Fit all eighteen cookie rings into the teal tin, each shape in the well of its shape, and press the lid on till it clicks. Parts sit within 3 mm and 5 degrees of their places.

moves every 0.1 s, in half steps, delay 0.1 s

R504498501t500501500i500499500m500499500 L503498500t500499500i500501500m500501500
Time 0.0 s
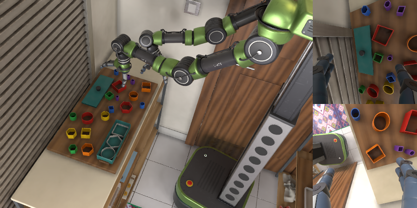C548 R527790563500600500414500551126t500425646i512574647m488574647e595710567 L472782550459588525575548455126t500575645i512426647m488426647e556719500

R504500508499504502500t500509500i500491500m500491500 L502498497500506500500t500491500i500509500m500509500
R502502520496510505500t500512500i500488500m500488500 L501498493503516500500t500488500i500512500m500512500
R501508537494520508500t500511499i500489499m500489499 L500496487506532499500t500489500i500511500m500511500
R498512554491530511500t500510499i500490499m500490499 L499496479508550499500t500489500i500511500m500511500
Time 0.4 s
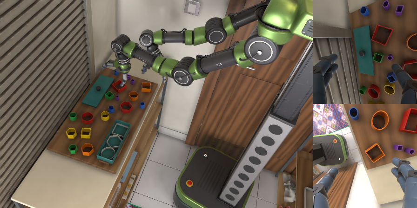C548 R527790565499600499416500554111t500435646i512563647m488563647e596710568 L471782550460588527573548452112t500565646i512436647m488436647e556719500

R498516567487540513500t500511500i500489500m500489500 L502496468508562499500t500489500i500511500m500511500
R499516576486546514500t500512500i500488500m500488500 L504496460508570499500t500489500i500511500m500511500
R502516578488548516500t500512500i500488500m500488500 L509492453509574502500t500489500i500511500m500511500
R506514576490550515500t500512500i500488500m500488500 L510490446508576503500t500489500i500511500m500511500
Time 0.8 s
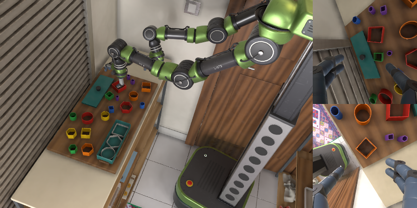C548 R526793575492599494429498570084t500449645i512550647m488550647e600714574 L471781545472586542554550433086t500552646i512449647m488449647e556721496

R509512572493550512500t500512500i500488500m500488500 L513486436508576506500t500489500i500511500m500511500
R514510565494550511500t500512500i500488500m500488500 L513484429505576509500t500489500i500511500m500511500
R521508560497552508500t500512500i500488500m500488500 L515480420503576515500t500489500i500512500m500512500
R526506554498552506500t500512500i500488500m500488500 L515478414501576521500t500496499i500503499m500503499
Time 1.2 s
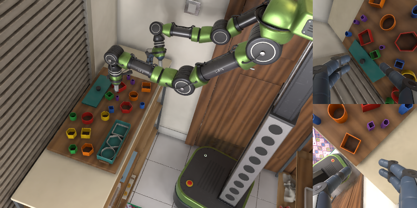C548 R526795586483598493451498587055t500464646i512535647m488535647e607720580 L473779536490584554521555419059t500538646i512463647m488463647e556723490

R534502550502554501500i500492500m500492500 L516476406496576527500t500483496i500513498m500513498
R543498549504556498500t500510498i500492499m500492499 L517470401492578532500t500497500i500502500m500502500
R552490554504560495500t500504500i500497500m500497500 L518466397484578536500t500485497i500512498m500512498
R559484560503562492500t500509498i500493499m500493499 L520464395480578538500t500504502i500499501m500499501
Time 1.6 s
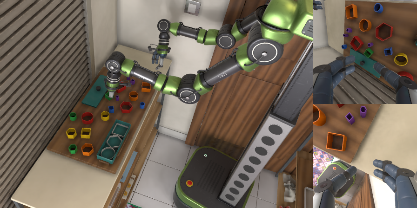C548 R531796594482598499479497598032t500476645i512525646m488525646e617727581 L475776521501584555478553418039t500528644i512471646m488471646e561728483

R566476571503566490500t500519493i500484495m500484495 L520464395473578537500t500504501
R572470583501568486500t500505499i500495499m500496499 L520466398468578533500
R579464594498570486500t500493503i500504502m500504502 L517468401462578531500
R585460606496572486500i500508503m500508503 L515468402458578528500
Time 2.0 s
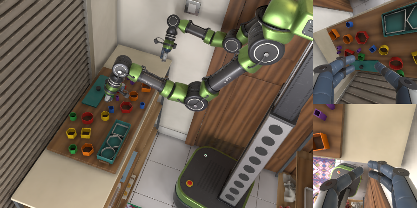C548 R542792606489599506514496599011t500487642i512515644m488516644e628733582 L478770504504591541436534431041t500530645i512471647m488471647e569733477

R589458609496572486500 L510468403454574525500
R594456610494570488500 L507468408451572520500
R586460597493562489500 L504472418453562517500
R573466579493552492500t500499500 L501476432460550512500
